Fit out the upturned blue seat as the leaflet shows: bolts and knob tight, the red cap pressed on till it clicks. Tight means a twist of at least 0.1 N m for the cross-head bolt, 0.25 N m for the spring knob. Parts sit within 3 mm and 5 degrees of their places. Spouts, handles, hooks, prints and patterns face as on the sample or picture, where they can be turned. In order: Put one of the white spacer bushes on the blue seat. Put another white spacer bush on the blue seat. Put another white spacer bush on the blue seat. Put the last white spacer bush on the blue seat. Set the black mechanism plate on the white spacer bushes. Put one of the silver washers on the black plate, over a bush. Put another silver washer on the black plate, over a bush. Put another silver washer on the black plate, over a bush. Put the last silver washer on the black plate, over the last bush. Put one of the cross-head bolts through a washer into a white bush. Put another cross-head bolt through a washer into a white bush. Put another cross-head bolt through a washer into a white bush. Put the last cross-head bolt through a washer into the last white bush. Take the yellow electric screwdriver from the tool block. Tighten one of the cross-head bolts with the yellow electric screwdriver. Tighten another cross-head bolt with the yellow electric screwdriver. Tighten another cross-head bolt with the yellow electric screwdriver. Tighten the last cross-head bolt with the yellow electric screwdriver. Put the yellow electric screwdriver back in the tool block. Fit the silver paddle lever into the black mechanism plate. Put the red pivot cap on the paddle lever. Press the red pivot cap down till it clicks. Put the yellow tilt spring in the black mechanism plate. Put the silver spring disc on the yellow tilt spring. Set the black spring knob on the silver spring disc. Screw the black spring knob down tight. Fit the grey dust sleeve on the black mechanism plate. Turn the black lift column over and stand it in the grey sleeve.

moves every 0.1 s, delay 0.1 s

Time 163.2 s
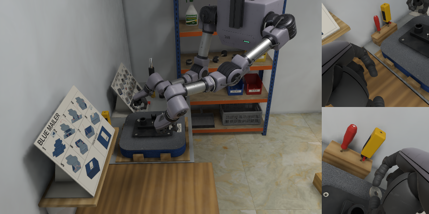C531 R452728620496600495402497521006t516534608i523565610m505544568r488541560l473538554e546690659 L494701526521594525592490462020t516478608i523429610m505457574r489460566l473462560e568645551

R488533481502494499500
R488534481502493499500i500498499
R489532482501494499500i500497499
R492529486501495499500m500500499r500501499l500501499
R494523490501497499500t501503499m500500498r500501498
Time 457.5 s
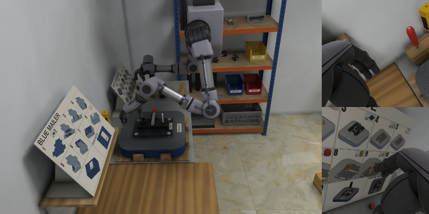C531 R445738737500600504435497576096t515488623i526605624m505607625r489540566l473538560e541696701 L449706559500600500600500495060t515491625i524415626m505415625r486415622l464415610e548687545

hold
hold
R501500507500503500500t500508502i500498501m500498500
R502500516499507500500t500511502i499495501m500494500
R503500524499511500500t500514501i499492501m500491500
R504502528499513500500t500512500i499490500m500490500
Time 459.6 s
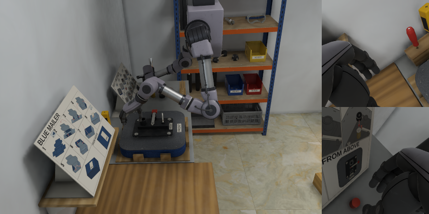C531 R451768767500600500479500598029t515525624i522569625m505570625r489540565l473537559e529692716 L449706559500600500600500495060t515491625i524415626m505415625r486415622l464415610e547687546

hold
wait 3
R498506499t500502500i500498500m500498500
R496512499t500506499i500499500
R495518498t500502500i500500501m500499500
R496522498t500502500m500499500
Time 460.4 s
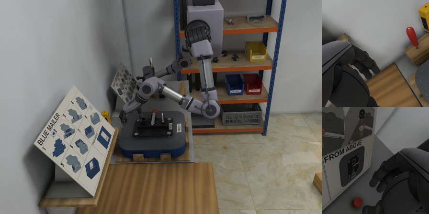C531 R450771767500600500479500598030t515525624i523570625m505570625r489540566l473538560e527692715 L449706559500600500600500495060t515491625i524415626m505415625r486415622l464415610e547687546

R497522499t500498500i500499500
R499519499t500499500
R500513500
R501508500i500499500
R500503500
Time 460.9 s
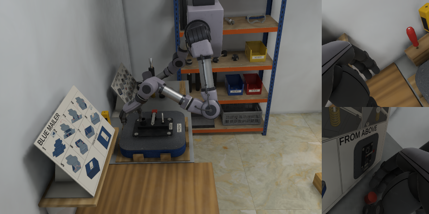C531 R449780766500600500479500598029t515525624i523570625m505569625r489540566l473538560e518690714 L449706559500600500600500495060t515491625i524415626m505415625r486415622l464415610e547687546

hold
hold
R500500500t500501500i500498500m500498500
Rt500504500i500495500m500495500
R500501500
Rt500504500i500495500m500495500
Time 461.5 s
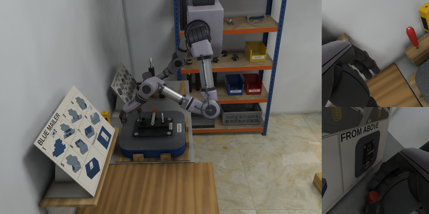C531 R449782767500600500479500598024t515527624i522566625m505566625r489540566l473538560e517690713 L449706559500600500600500495060t515491625i524415626m505415625r486415622l464415610e547687546

Rt500504500i500495500m500495500
Rt500504500i500495500m500495500
Rt500504500i500495500m500495500
Rt500504500i499495500m500495500
Rt500501500i500499500m500499500
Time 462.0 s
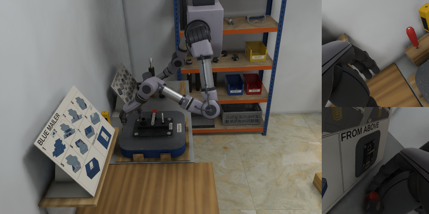C531 R449782766500600500479500598012t515532625i522559626m505559626r489540566l473538560e517690713 L449706559500600500600500495060t515491625i524415626m505415625r486415622l464415610e547687546

R500500500t501508497i500497498m500498498r500500499l500500499
Rt501515495i500494497m500495497r500500497l500500497
Rt502517494i499492497m500493496
Rm500492496r500500497
Ri499491497r500500497l500500498
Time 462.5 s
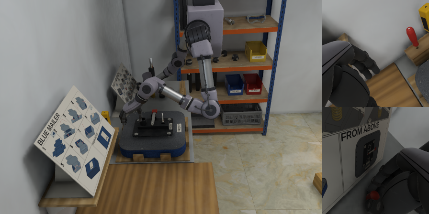C531 R449782766500600500479500598009t515534624i521559625m505558625r489540563l473538557e517690713 L449706559500600500600500495060t515491625i524415626m505415625r486415622l464415610e547687546

Rm500492497l500500498
Rt501514495r500500497l500500498
Rl500500498
Rr500501497l500501498
hold
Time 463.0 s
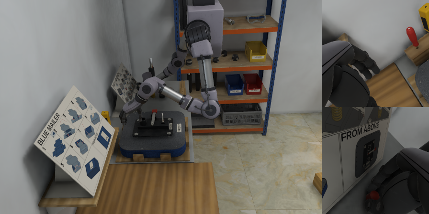C531 R449782766500600500479500598009t515534623i521558625m505558625r489540559l473538554e517690713 L449706559500600500600500495060t515491625i524415626m505415625r486415622l464415610e547687546

Rr500501498l500501498
R500499500
R500494500
R500487500r500501499l500501499
R501479499501499499500
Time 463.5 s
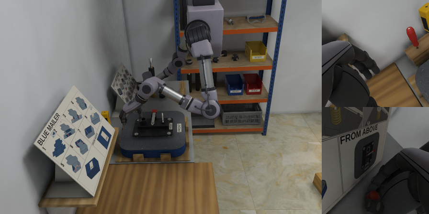C531 R449780766500600500479500598009t515534623i521558625m505558625r488542557l473539552e518690713 L449706559500600500600500495060t515491625i524415626m505415625r486415622l464415610e547687546

R503472496501496499500
R506465490500492500500
R510460485499487500500
R512458483500485500500
R512457483500484500500
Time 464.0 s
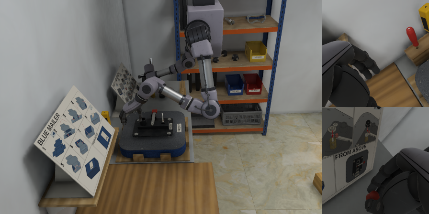C531 R452763762500600500465500594009t515534623i521558625m505558625r488542556l472540551e535693715 L449706559500600500600500495060t515491625i524415626m505415625r486415622l464415610e547687545

R511455481500484500500
R511456482499484500500
R511456482499484500500
R512458481500483499500
R512467481500483499500
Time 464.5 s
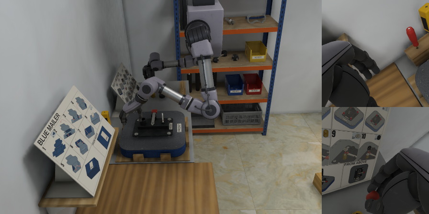C531 R458739752499600501440499580009t515534623i521558625m505558625r488542556l472540551e553692719 L449706560500600501600500495060t515491625i524415626m505415625r486415622l464415610e547687545

R512476480499483500500
R511488483499484500500
R510496484500486500500
R508499487500489500500
R506500490499492500500
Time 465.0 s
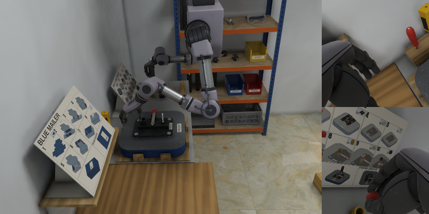C531 R463730743500600501421499561009t515534623i521558625m505558625r488542556l472540551e565688721 L449706560500600500600500495060t515491625i524415626m505415625r486415622l464415610e547687546

R503500496499495500500
hold
hold
B500501501
R500500500 B499506508
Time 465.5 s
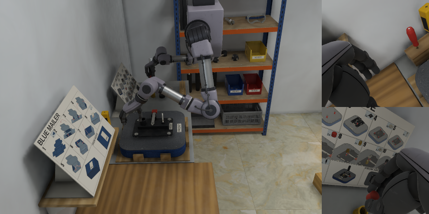C531 R465730740500600500416500554009t515534623i521558625m505558625r488542556l472540551e567687722 L449706559500600500600500495060t515491625i524415626m505415625r486415622l464415610e547687546

B498515521
B497526536
B495536550
B494543560
Rt500514496r500501500 B493548567
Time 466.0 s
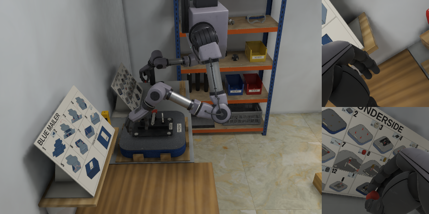C531 R454730717500600500410500544009t515534623i521558625m505558625r488542556l472540551e560687713 L460706536500600500600500507060t515491625i524415626m505415625r486415622l464415610e557687536

B492552573
B491552573
B492551571
B493547565
B494540557
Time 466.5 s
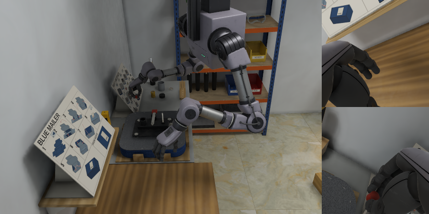C531 R442730661500600500402500519009t514534624i521558625m505558625r488543556l472540551e545688686 L495706488500600501594500533060t515491625i524415626m505415625r486415622l464415610e589687514

B495532546
B497523533
B498512517
hold
hold
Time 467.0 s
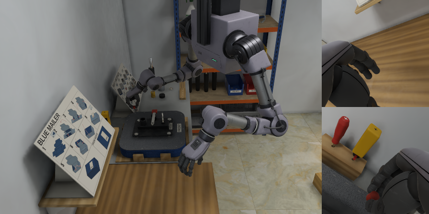C531 R441730633500600500400500506009t514534624i521558625m505558625r488543556l472540551e539688669 L517706469500600500589500545060t515491625i524415626m505415625r486415622l464415610e609687506

hold
R500500499
Rt502515495m500492496
hold
hold
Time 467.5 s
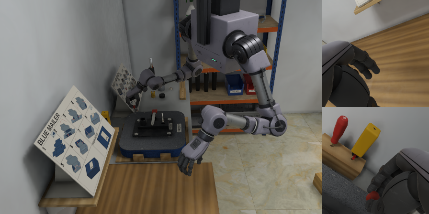C531 R441730635500600500400500506009t514534624i521558625m505558625r488543556l472540551e539687669 L516706470500600500589500545060t515491625i524415626m505415625r486415622l464415610e609687506

R505500497500496500500
R510500495500492500500
R515500492500488500500
R517500490500486500500
R520500489500483500500
